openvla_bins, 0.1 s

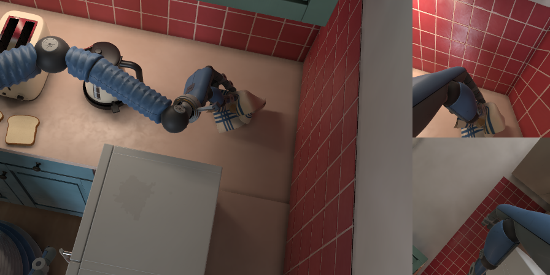R -283 315 1046, 67 -62 41, 74 57 -36, 154, tips 26 -17 196, 37 167 199, 7 168 200, -22 168 194. L 82 -151 1662, 65 15 74, 19 91 -36, 0, tips 27 -61 196, 32 -87 199, 11 -72 101, -18 -69 90. Camera 2471, 10 -43 -90

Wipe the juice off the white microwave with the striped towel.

128 128 128 128 128 128 255 128 128 128 128 128 128 128 128 128 128 128 128 131 127 146 128 127 126 0 128 128 128 128 128 128 128 128 128 128 128 128
